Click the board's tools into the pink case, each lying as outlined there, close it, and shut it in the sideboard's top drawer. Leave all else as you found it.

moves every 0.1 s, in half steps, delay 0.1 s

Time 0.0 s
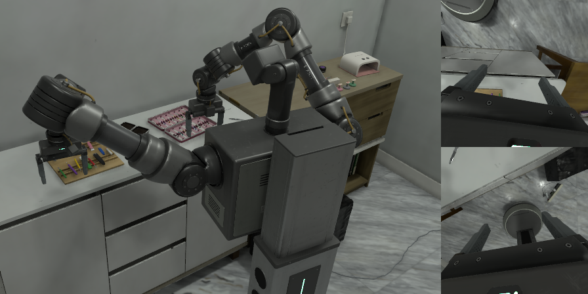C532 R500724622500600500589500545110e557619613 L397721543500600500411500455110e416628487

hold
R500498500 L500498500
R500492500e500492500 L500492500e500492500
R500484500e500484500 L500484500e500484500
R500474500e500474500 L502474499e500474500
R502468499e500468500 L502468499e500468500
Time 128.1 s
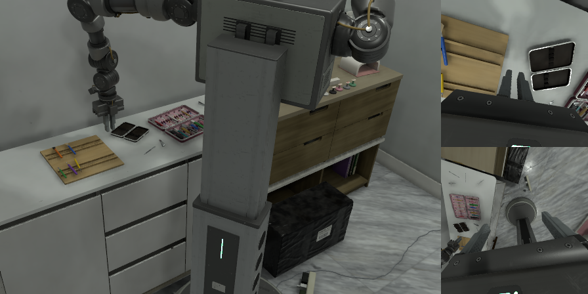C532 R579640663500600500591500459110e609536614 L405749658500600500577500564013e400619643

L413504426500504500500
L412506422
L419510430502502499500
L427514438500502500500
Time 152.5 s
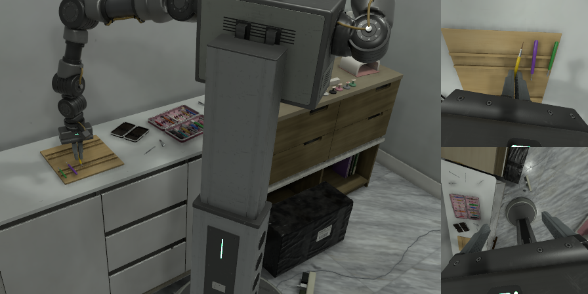C532 R579640663500600500591500459110e609536614 L388753617500600500408500460005e397624632

L578480585500572500500
L581488588500576500500
L581494590500578500500
L581498588500576500500
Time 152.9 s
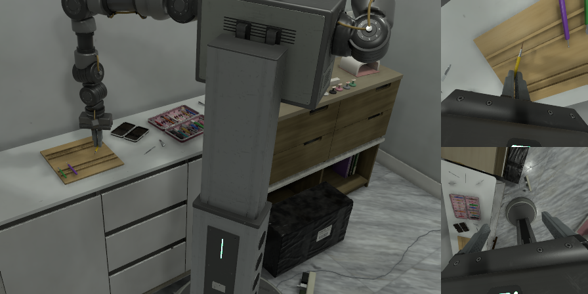C532 R580640664500600500591500459110e609536614 L403750634500600500400500509005e398618638

L581498588500576500500
L583498590500576500500
L581500590500576500500
L583500590500576500500
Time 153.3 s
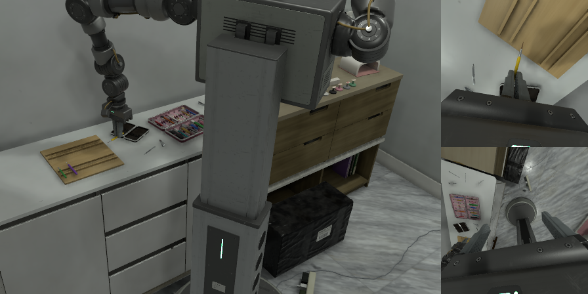C532 R579640663500600500591500459110e609536614 L419750652500600500419500558005e400620641

L581500588500576500500
L581500588500576500500
L579500589500576500500e542546544
L583500588500578500500
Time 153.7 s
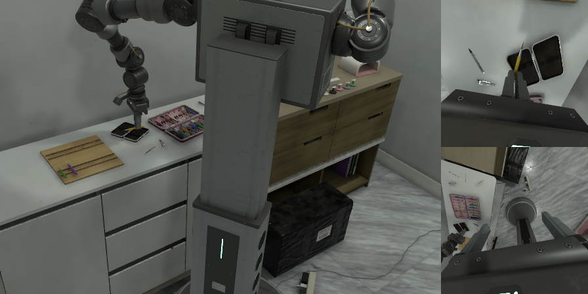C532 R579640664500600500591500459110e609536614 L435750670500600500459500591005e405628647

L583500590500578500500
L583500588501576502500
L581502590501576502500
L581506588500576500500
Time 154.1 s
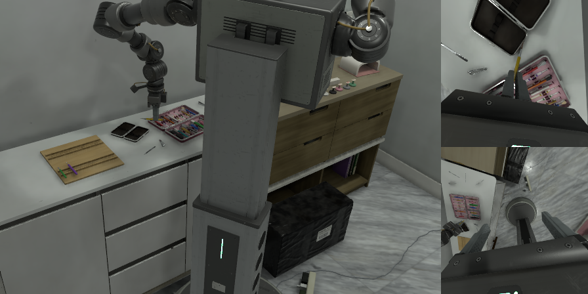C532 R579640664500600500591500459110e609536614 L452750688500600500512500599005e415637657

L580512587500576500500
L577518581500572500500
L566524572502562501500
L544526547502542501500
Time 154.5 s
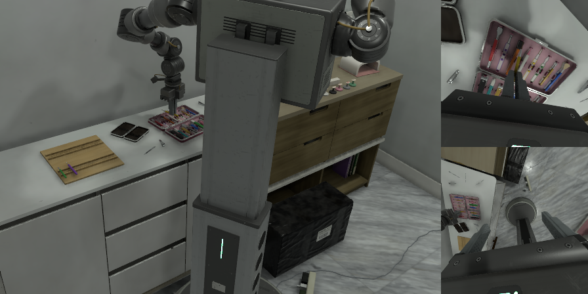C532 R579640664500600500591500459110e609536614 L467753705500600499559501581005e432645668

L525524526502524499500
L509516510
L501506502500502500500
hold
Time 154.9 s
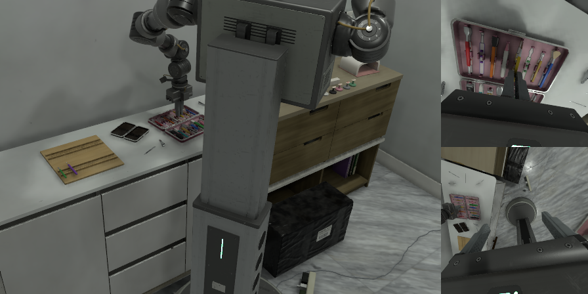C532 R580640664500600500591500459110e609536614 L472757711500600500571500571005e442649673

hold
hold
L500508500
L499514498
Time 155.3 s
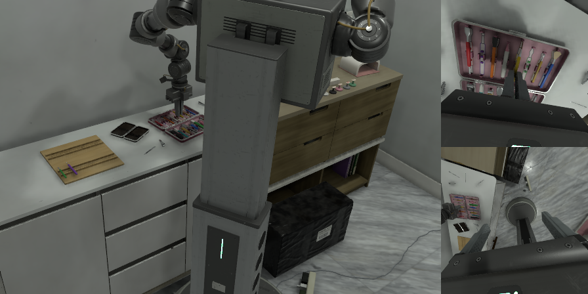C532 R580640664500600500591500459110e609536614 L472757711500600500571500571005e442649673

L501516498
L502514499
hold
L500504500500500500510
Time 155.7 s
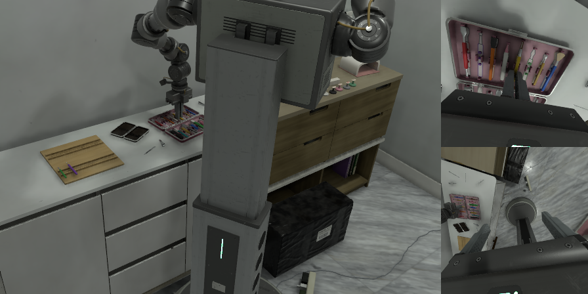C532 R579640664500600500591500459110e609536614 L472760710500600500571500571005e444650673

L500502500502500499507
hold
L500500500500500500500
hold
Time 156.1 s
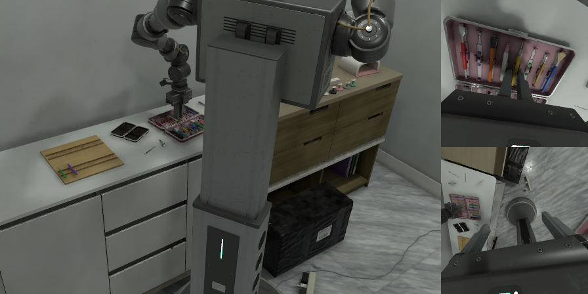C532 R579640664500600500591500459110e609536614 L472760710500600500571500571012e444651672

L502488499
L498480501
L490482509
L484494515
